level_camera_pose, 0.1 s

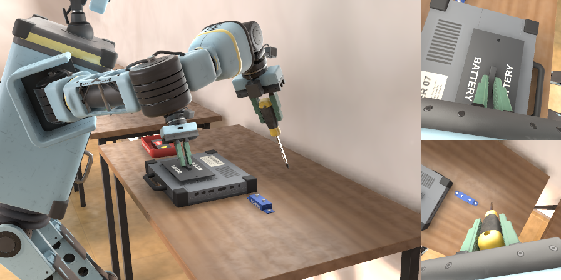R 134 301 1223, 31 93 19, 88 -20 -43, 33. L -100 512 1527, 19 87 -46, -93 1 -38, 11. Base. Camera 584, -1 28 96, 100 5 0
R534575556531593519588480457033 L475628632519587454407501462011 B500500500

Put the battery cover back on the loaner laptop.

R534575556531593519588480457000 L475628631519587454407501462000
